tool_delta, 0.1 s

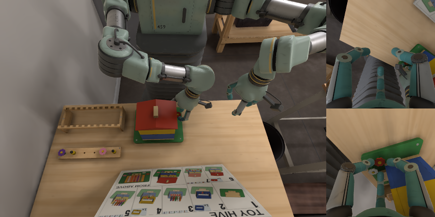R 50 652 315, -28 96 -8, -66 -25 -71, 34, tips 0 -25 146, 22 12 147, -22 12 147. L 259 516 281, 1 100 0, -46 0 -89, 57, tips 0 37 147, 31 -18 146, -32 -18 147. Base. Camera 705, -3 89 46, 100 3 0

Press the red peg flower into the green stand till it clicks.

R501497508500500500501t500500500i500500500m500500500 L500500500500500500499t500500500i501500500m500500500 B500500500
